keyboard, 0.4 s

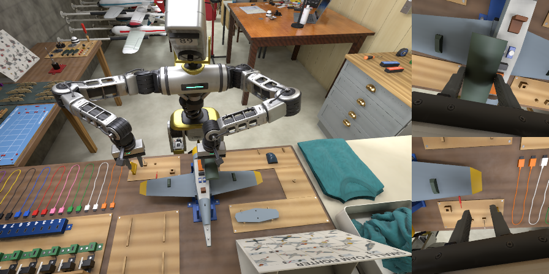R -290 674 482, 0 100 0, -96 0 -28, 36. L 22 704 505, 1 100 1, -100 1 -10, 54. Base. Camera 851, 0 72 69, 100 0 0

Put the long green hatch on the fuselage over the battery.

L> a2 f6 w1 x2
